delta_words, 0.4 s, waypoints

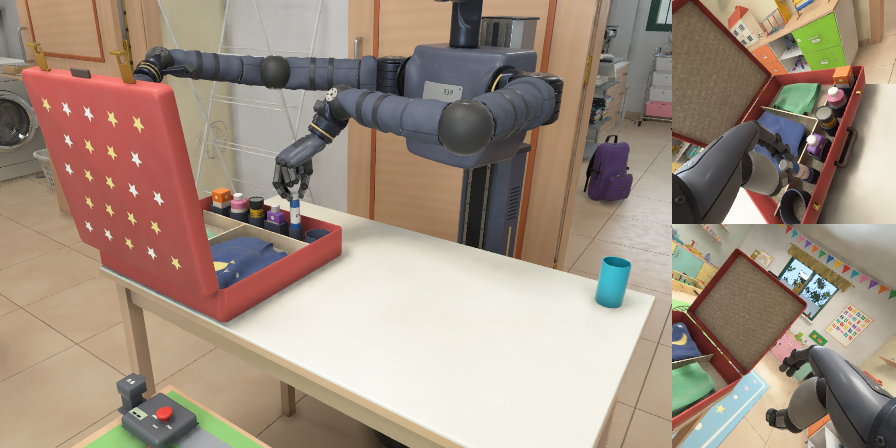R -481 271 1263, -12 87 -48, -22 -49 -84, 57, tips 15 11 125, 23 82 125, 7 83 125, -10 41 66, -21 39 59. L -93 401 1140, 0 100 0, 95 0 32, 9, tips 15 -34 124, 24 -57 125, 6 -60 125, -10 -43 56, -22 -41 51. Base. Camera 533, 0 38 92, 100 0 0

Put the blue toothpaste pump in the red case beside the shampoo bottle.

R right 0 open 1t500500500i500500500r500500500l500500500 L right 1 down 11 close 9t500488496i499505498m500507498r500500500l500500500 B500500500
